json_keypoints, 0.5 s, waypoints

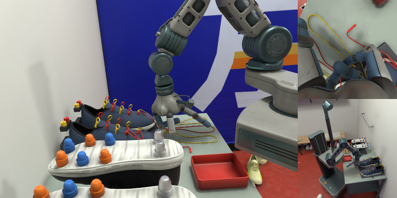R 381 191 29, -8 -9 -99, 65 75 -12, 83, tips 0 -126 136, 7 0 131, 0 -24 98, -7 0 132. Base. Camera -122 708 433, 72 -60 -34, -66 -75 -7
{"arm": {"points": [390.4, 201.3, 148.3, 347.0, 152.4, 35.1, 414.6, 229.7, 23.1], "thumb": [0.0, -126.0, 135.8], "index": [6.8, 0.0, 131.2], "middle": [0.0, -23.5, 98.3], "ring": [-7.4, 0.0, 132.0]}, "base": [0.0, 0.0, 0.000]}

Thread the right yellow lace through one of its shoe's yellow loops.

{"arm": {"points": [434.4, 236.1, 225.9, 382.5, 209.8, 108.9, 467.9, 268.2, 103.7], "thumb": [0.0, -126.1, 135.2], "index": [1.4, 0.0, 126.9], "middle": [0.0, -23.6, 98.1], "ring": [-1.9, 0.0, 127.6]}}
